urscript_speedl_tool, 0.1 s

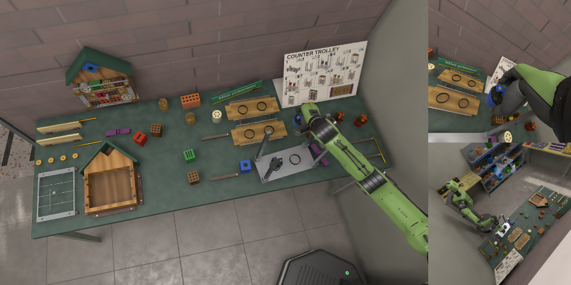R 346 1060 542, -4 99 16, 3 -16 99, 44, tips 15 16 124, 23 76 125, 6 76 125, -10 38 60. Base. Camera 1381, -1 92 38, 100 1 0

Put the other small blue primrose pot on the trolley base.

speedl(in_tool([-0.005, -0.120, 0.183, 0.10, 0.06, 0.11]), a=5)
rq_move(176)
set_thumb([0.000, 0.000, 0.000])
set_index([0.000, 0.000, 0.000])
set_middle([0.000, 0.000, 0.000])
set_ring([0.000, 0.000, 0.000])
set_base([0.000, 0.000, 0.00])
